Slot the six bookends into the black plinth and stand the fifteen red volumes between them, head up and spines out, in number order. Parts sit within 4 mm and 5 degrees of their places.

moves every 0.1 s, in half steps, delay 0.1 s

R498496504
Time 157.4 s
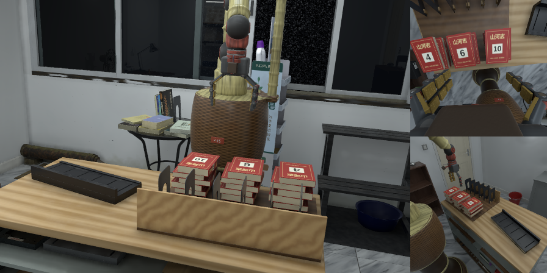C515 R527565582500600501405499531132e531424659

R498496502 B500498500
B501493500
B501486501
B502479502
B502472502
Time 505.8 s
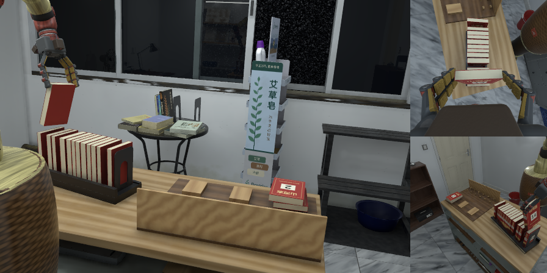C515 R370556600530591473457487411112e365456519

R507496493
hold
R502496496498500500500
hold
hold
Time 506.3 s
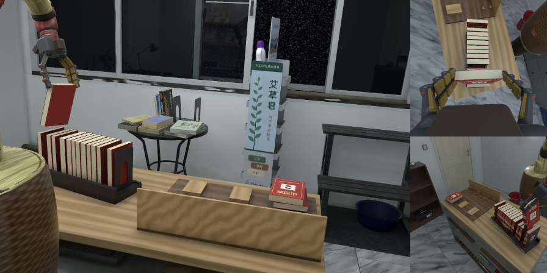C515 R371556599530591472457487411112e365456519

hold
hold
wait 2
R502500498
R500504500
R500508500502500500500
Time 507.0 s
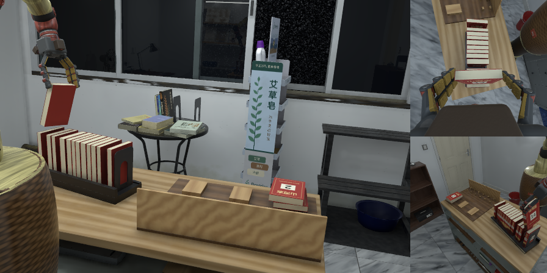C515 R371556599530591472457487411112e365456519

R500508500
R506506495
R509504493500500500500
R513504491
R509506493
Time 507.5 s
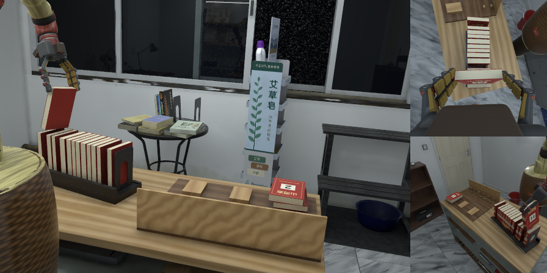C515 R372560600530591472457487411112e365457520

R500508498497500494500
R486510503495500488500
R475514510490500483500
R471514513490500483500
R481508508493500487500
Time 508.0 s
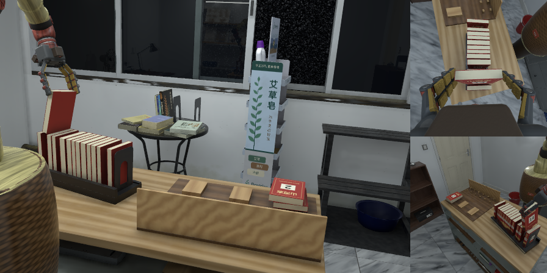C515 R369563601538587468455487411112e360466525

hold
hold
R505490491502500502500
hold
hold
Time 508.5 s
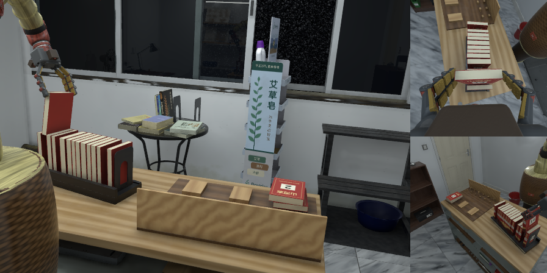C515 R367564602541585467455487412112e359467526

hold
R500502500498500498500
R500506500
R496514500498500496500
R492524501497500494500
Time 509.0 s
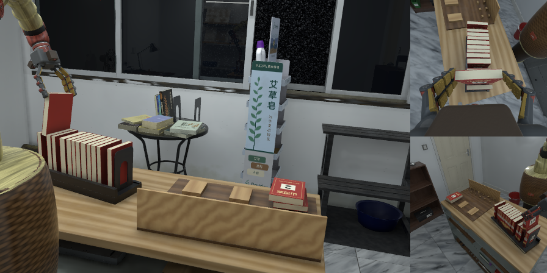C515 R367566602542584466455487412112e358470527

R490542501497500492500
R492556501497498492500
R496568500
R500574496
R502574496500500500500
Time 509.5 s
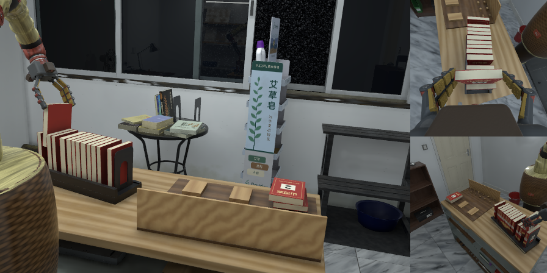C515 R364580603547581464455487412112e354482532

R503572494
R502562496
R502550496
R500534498
R502524496
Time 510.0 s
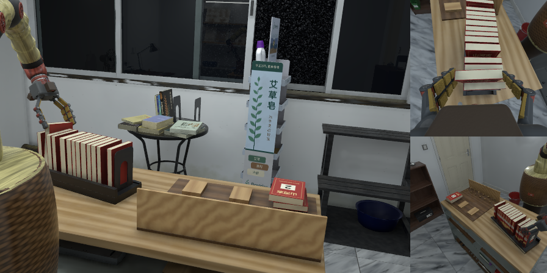C515 R365595603547581464455487412112e354490535

R502512496
R504506496
hold
R502498496
hold
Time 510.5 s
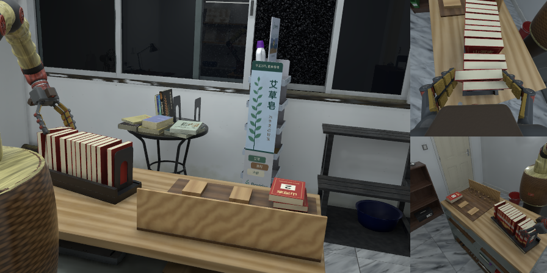C515 R365600603547581464455487412113e354493535

hold
R504496496500500502511
R504494496
hold
hold
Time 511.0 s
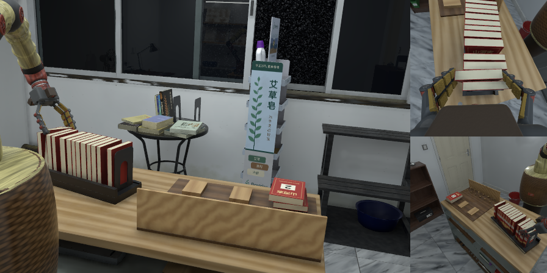C515 R365600603547581464455487412113e354493535

hold
hold
R499496492502500500500
R499496488504500498500
R496494482510500495500
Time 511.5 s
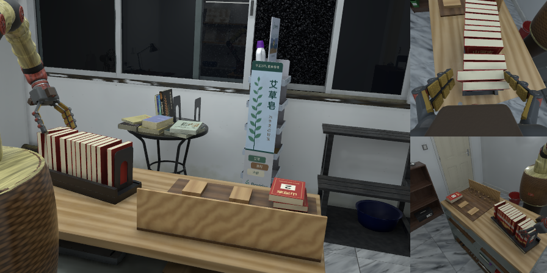C515 R364599602547581465455488412124e353491534

R496490478513500493500
R496488480515500493500
R498490484514500495500
R499488492508500497500
R502486496
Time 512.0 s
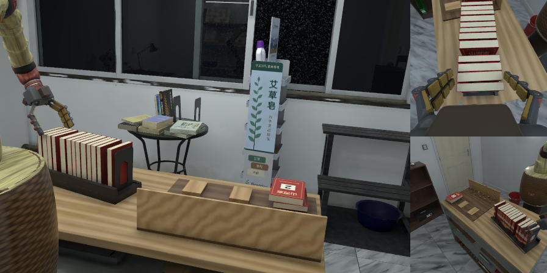C515 R363598598551582474454500411124e351482530

R504478498
R510470495
R521464490498496504500
R537464484497492508500
R556468477495488515500
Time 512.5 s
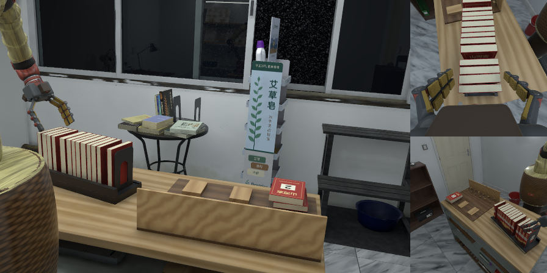C515 R365594598551582474455499411124e352478529

R572476473494484519500
R589486467492480523500
R601494466492476525500
R611500461493476527500
R613502461494476527500
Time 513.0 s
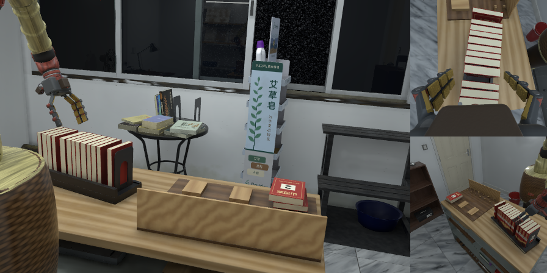C515 R386589591539589476473487405124e370462522

R613502461494476527500
R611504459496476526500
R613506461500476524500
R613508461502476524500
R613512461504478522500
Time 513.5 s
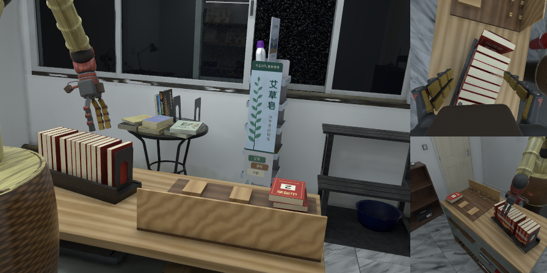C515 R411591583524595479496480402124e387455516

R613514461506478520500
R613516459508478517500
R611516461509478515500
R611516461511480515500
R611518461511480513500
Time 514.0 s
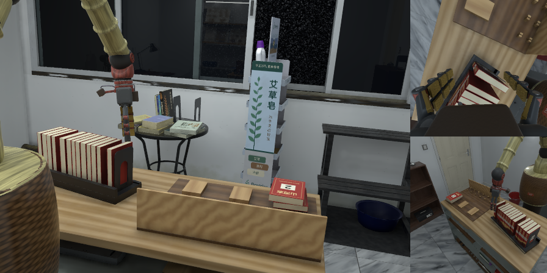C515 R439595573509599488518486403124e406453509

R613518463513480509500
R611518463515480505500
R609518462516480502500
R609518462518480500500
R609518462520480498500
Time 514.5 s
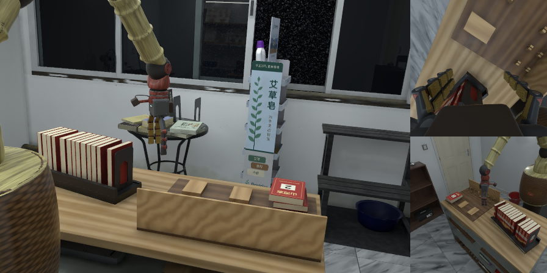C515 R470602564501600502537501407124e428456500

R611516463522480496500
R611516463523480492500
R611516463525480490500
R607516462525480486500
R609516462525480484500
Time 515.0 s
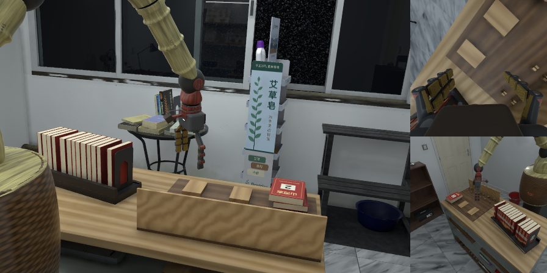C515 R495607556502598519552515416124e441460492

R607516464524480482500
R607514464526478479500
R603512464526478477500
R603512464526478475500
R599510466524478476500
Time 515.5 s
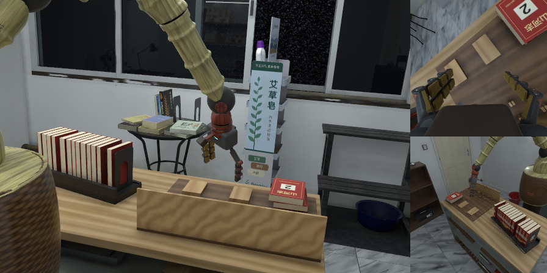C515 R525612546511590543570523433124e457473477

R597510469524478474500
R596508471523478472500
R593508469523478472500
R591506469523478470500
R590506471521480470500
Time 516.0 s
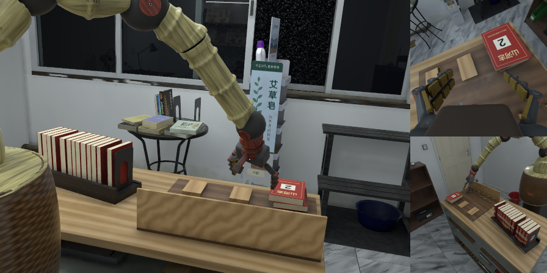C515 R550615538518576562586518453124e466492465

R582506474521482470500
R574504477520482474500
R560504480516484478500
R549500485512488481500
R529500491509492487500
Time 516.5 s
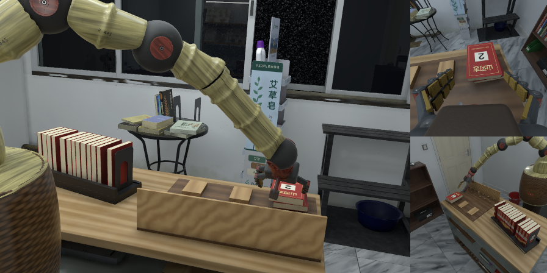C515 R569618532522562575594506468124e473508457

R516496495505496491500
R504494498
hold
hold
hold
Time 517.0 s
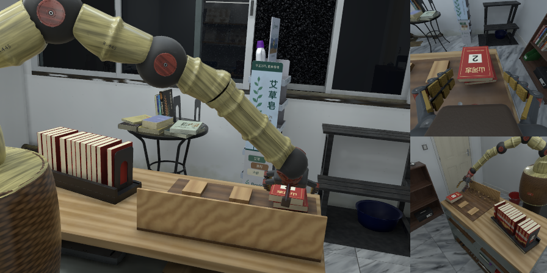C515 R573618531523558578596501472124e475515455

hold
R498496498
R496496500
R494494501
R492494501
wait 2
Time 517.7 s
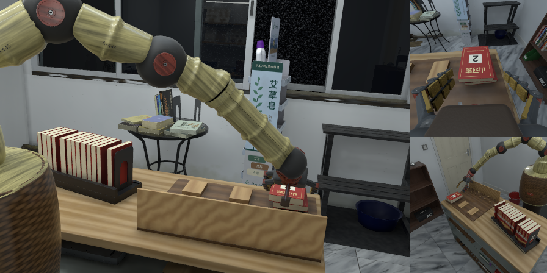C515 R573618531523558578596501471124e475514456

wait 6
R496494498
hold
hold
hold
R496502498502500498504
R494510499
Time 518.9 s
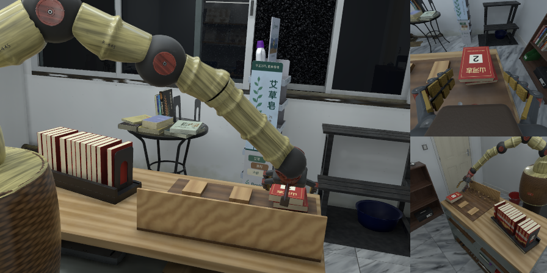C515 R573618531523558578596500472124e475514456

R490524501
R491532507
R489540513
R494538519
R500526522
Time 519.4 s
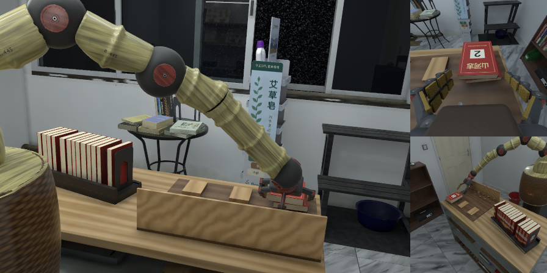C515 R572627534523557579596500472128e475522457

R502520522
R504508516
R499504510
hold
hold
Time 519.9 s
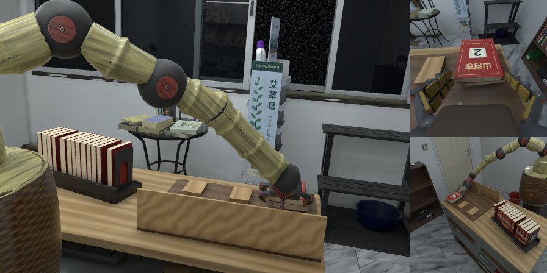C515 R572631538523557579596500472128e475527459

hold
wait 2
R498496498500500500460
R498496498500500500460
R496494498500500500460
R496494498
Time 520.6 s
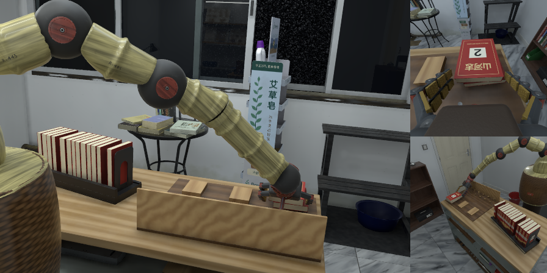C515 R572631538523557579596500472123e475527459

R496494498500500500460
R498496498500500500460
R496496498500500500490
R496496498500500500490
R496494498498500500490
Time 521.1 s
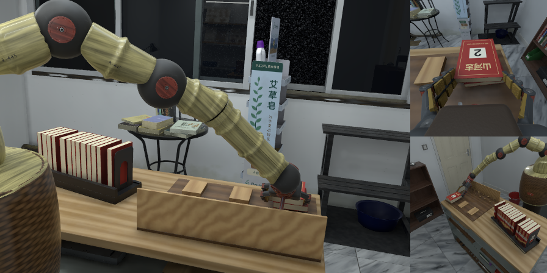C515 R572631538523557579596500471113e475527459

R498490498496500500500
R498482500490500503500
R498474502484500504500
R497464506478500506500
R497456508475500508500
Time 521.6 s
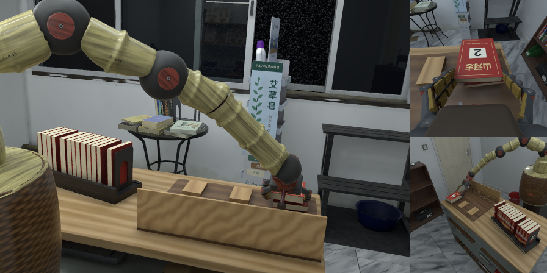C515 R573628539522566572596500471113e476519462

R499446510471500509500
R497436510471500509500
R489428511473498507500
R477426510476494502500
R459426510478490498500
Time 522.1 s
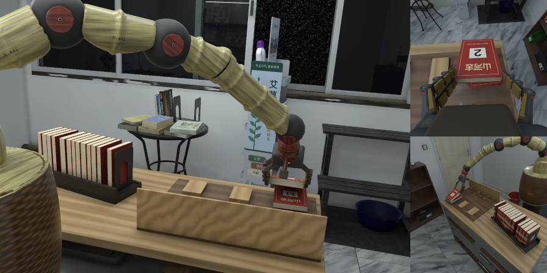C515 R571614542516583554596499473113e475501470

R441426510482486496500
R423426509483482494500
R406430509483478492500
R394434510481476492500
R389436513481474492500
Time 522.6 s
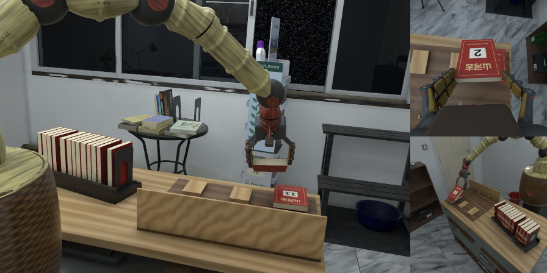C515 R552598544515590542599489489113e462478474

R387438513481472490500
R389438513481472490500
R387440513479474490500
R387440513479474490500
R383442511481472490500
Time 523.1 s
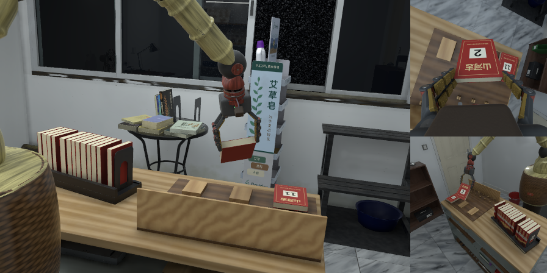C515 R528586547516594530597480512113e447460477

R383442511481472492500
R385442511481474492500
R387442511479474492500
R385444511481474490500
R385442513481474490500
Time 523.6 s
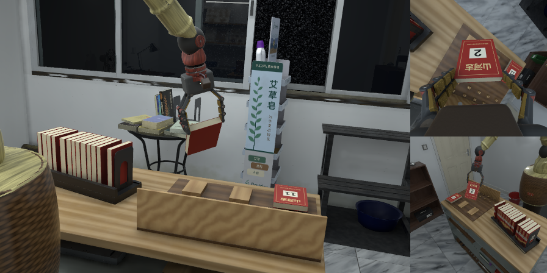C515 R497571551520597516588475540113e423442477

R383444511481474490500
R385444511479472490500
R385448511479474490500
R383452513479474492500
R381460513481474492500
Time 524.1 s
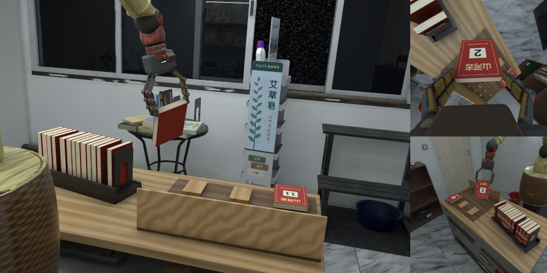C515 R469559554527596504574477563113e405433475

R379466512481474492500
R379472512481474490500
R383476511481474490500
R392486510483476492500
R408492509485480493500
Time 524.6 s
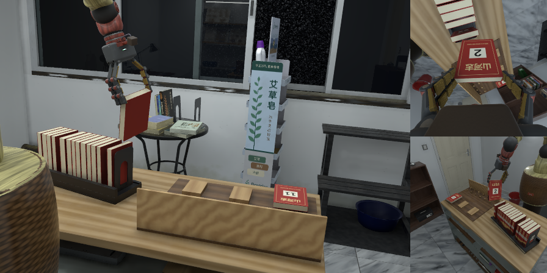C515 R441553557537593495556482581113e391430475

R430498507487486495500
R450500503492490497500
R468502501496494500500
R486502497498496500500
R496502496
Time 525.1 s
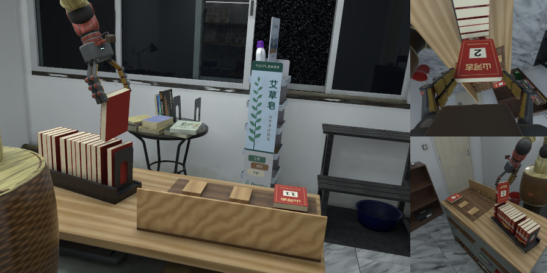C515 R428554559540591492548487587113e386431478

hold
hold
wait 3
R504496498
R506496497
hold
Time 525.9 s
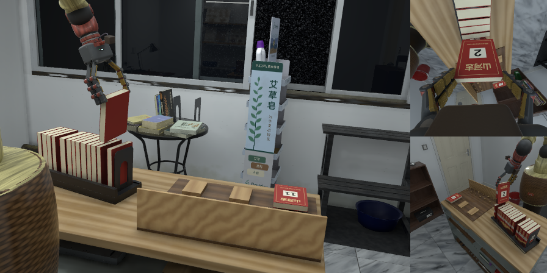C515 R429555559540591492548487587113e386431478

hold
R502496496
hold
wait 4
R500500496
R500504496
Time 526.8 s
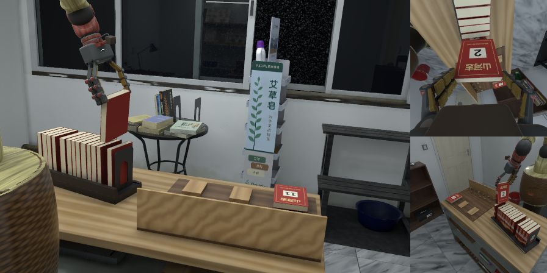C515 R429555559540591492548487587113e386431478

R500508496
R500508496
R503508494502498502500
R507508491
R511506491
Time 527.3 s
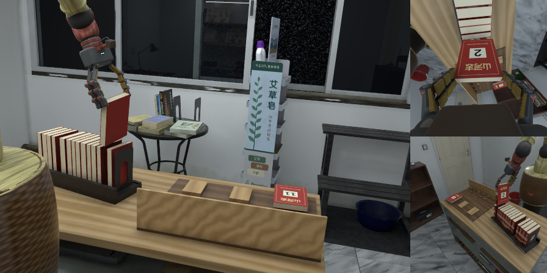C515 R429558558540592493547486587113e387432478

R509508493500500498500
R500508500497500494500
R486512505495500488500
R475512512492500483500
R469512513490500481500
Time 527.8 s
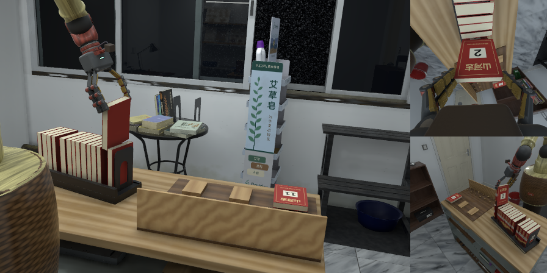C515 R428562559546588490546486588113e385435483

R479506508
R492500501498500496500
hold
R503494494
hold
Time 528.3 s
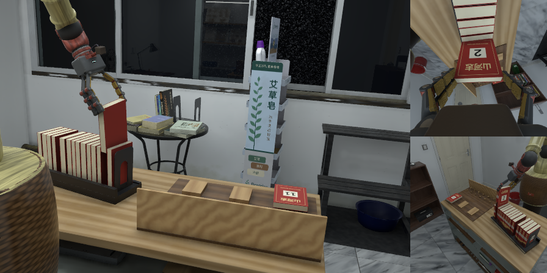C515 R426563560551585487546486588113e383437487

R498500498
R498504500500500498500
R496512500498500496500
R492520501497500494500
R492534501497500492500
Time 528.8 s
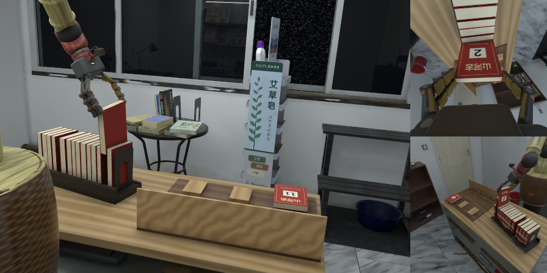C515 R424566561553584486545487588113e382439490

R492548501497500492500
R494560503
R496572500500500498500
R500576498
R502576496
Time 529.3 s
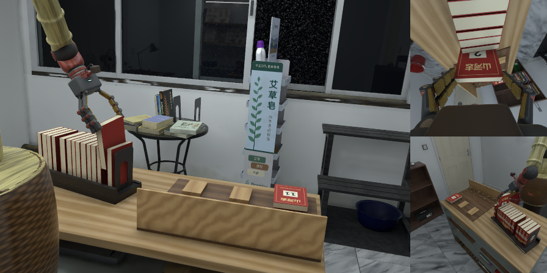C515 R423583562556581484545486588113e381449499

R502566498
R502558496
R502542498
R502530496
R502518496500500500500
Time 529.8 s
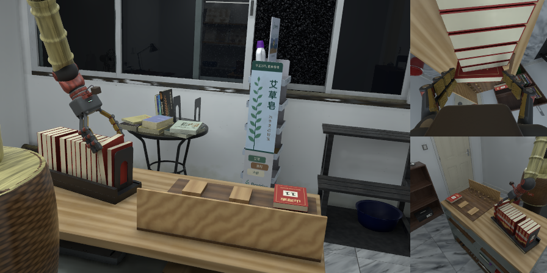C515 R423596562556581484545486588113e381456505

R502510496
R500502498
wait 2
R502496498
hold
R502498498500500500511
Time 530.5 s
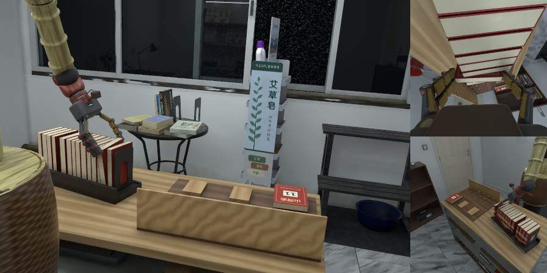C515 R423599561556581484545486588113e381458507

R502496498
hold
hold
R502496496
hold
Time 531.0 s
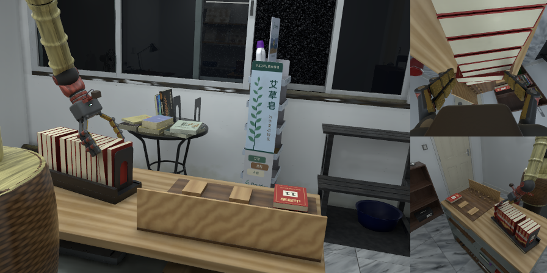C515 R423599562556581484545486588124e381458507

hold
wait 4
R504496502498500500500
R507496505496500502500
R511494511490500505500
R513492513485500507500
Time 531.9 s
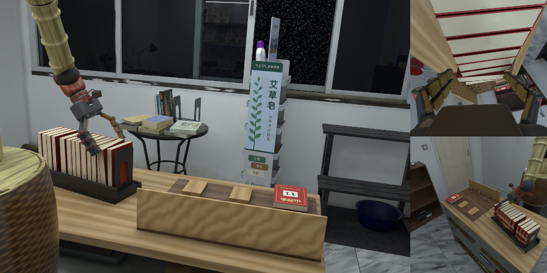C515 R423599562556581483545488588124e382459508

R513490515485500509500
R509492509489500507500
R506488501494500505500
R504486498
R504476496500500500500
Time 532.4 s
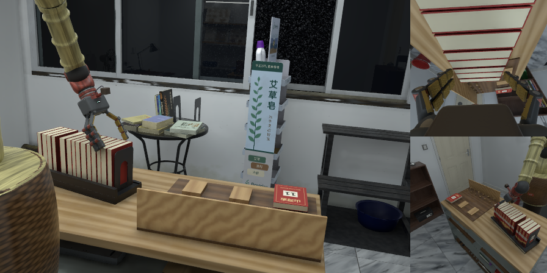C515 R426597565550582474545500589124e385461511

R508472495
R520466494504504502500
R535468491507506505500
R553474485511510509500
R570480479513514513500
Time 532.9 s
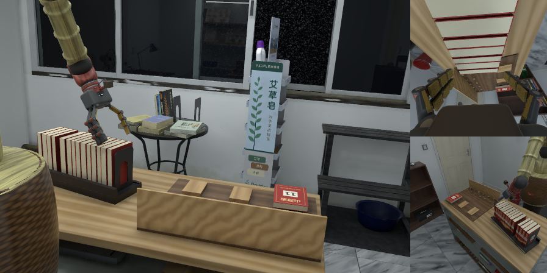C515 R430591564548584475548499588124e389455507

R588490478517518514500
R600500474520520516500
R608510472522522518500
R612512471522522518500
R612514471524522518500
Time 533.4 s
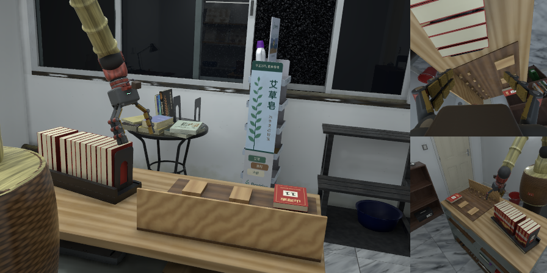C515 R453591559532593483563493578124e406452499

R610518471524524516500
R608522472525524514500
R608524474525524514500
R606526472527524513500
R606528474527524511500
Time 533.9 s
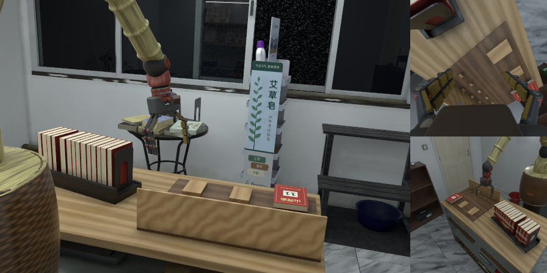C515 R478597553517598496577489563124e422454493

R604530472527524511500
R604528472527524511500
R604526474529524509500
R604528474531524509500
R602528474531524509500
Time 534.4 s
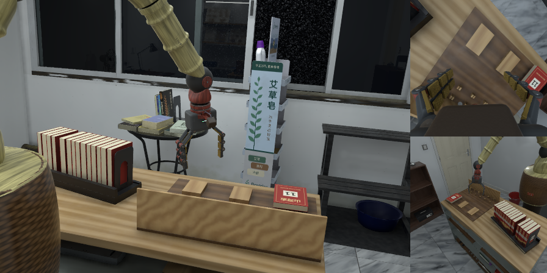C515 R508605546507598518591486540124e446465483

R600526474533524509500
R598526477533524507500
R598526475533524507500
R596524475533522507500
R596522477535522507500
